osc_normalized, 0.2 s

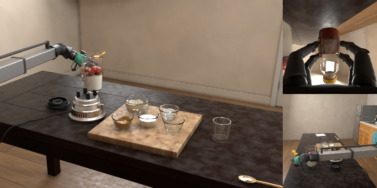R 139 1074 892, 76 43 -49, -50 87 0, 50, tips 19 -34 146, 18 32 146, -18 27 146, -18 -30 146. Camera 1280 -671 1500, -41 84 -35, 90 44 1

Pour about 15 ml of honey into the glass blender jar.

[-0.001, 0.000, 0.130, 0.000, 0.000, 0.000, 0.44, 0.000, 0.000, 0.000, 0.000, 0.000, 0.000, 0.000, 0.000, 0.000, 0.000, 0.000, 0.000]
